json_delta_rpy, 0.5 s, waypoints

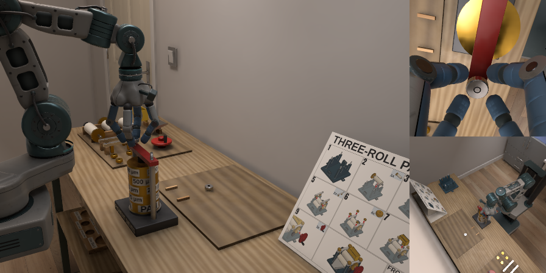R 410 47 215, 0 0 -100, -83 55 0, 36, tips 0 -27 158, 27 0 158, 0 28 157, -27 0 157. Base. Camera 77 -904 562, 48 82 -33, 87 -50 1

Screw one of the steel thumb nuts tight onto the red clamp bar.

{"arm": {"position": {"x": -0.3, "y": -0.8, "z": -0.1}, "rotation": {"roll": 0.0, "pitch": 0.0, "yaw": 0.7}, "grip": 0.17, "thumb": {"thumb_x": 0.0, "thumb_y": 5.0, "thumb_z": 0.0}, "index": {"index_x": -5.0, "index_y": 0.0, "index_z": 0.0}, "middle": {"middle_x": 0.0, "middle_y": -4.0, "middle_z": 0.0}, "ring": {"ring_x": 4.0, "ring_y": 0.0, "ring_z": 0.0}}}
